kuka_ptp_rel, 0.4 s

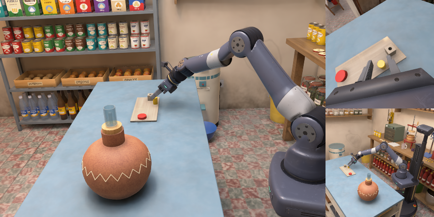R joints 32 55 58 -137 -31 -59, 715 -319 859, 74 -5 -67, -7 -100 0, 41. Torso joints 376. Base. Camera 266 938 1426, 28 -86 -44, -96 -29 -5

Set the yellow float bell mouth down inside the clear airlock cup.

PTP_REL {A1 0.00, A2 0.19, A3 0.13, A4 0.35, A5 0.22, A6 -0.39}
GRIP(10.4)
